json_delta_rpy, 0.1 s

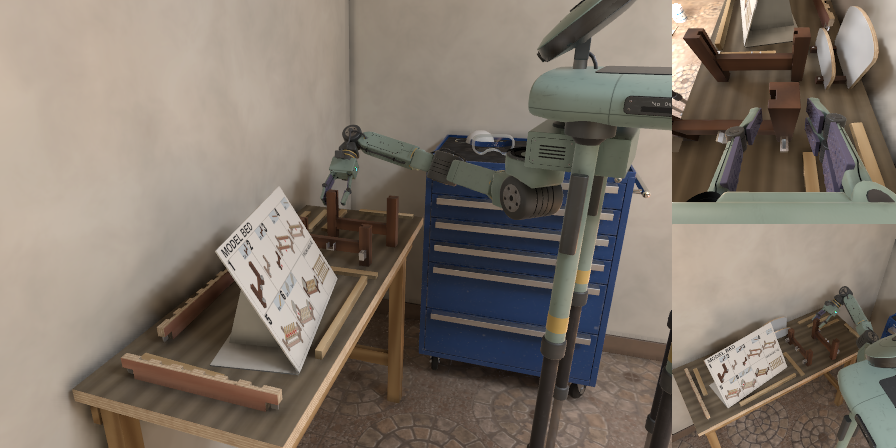R 845 -61 130, -15 74 -66, 98 20 0, 54. Base. Camera -53 1269 660, 52 -77 -36, -83 -55 -2

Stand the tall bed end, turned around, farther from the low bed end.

{"arm": {"position": {"x": -0.7, "y": 4.6, "z": -4.3}}}
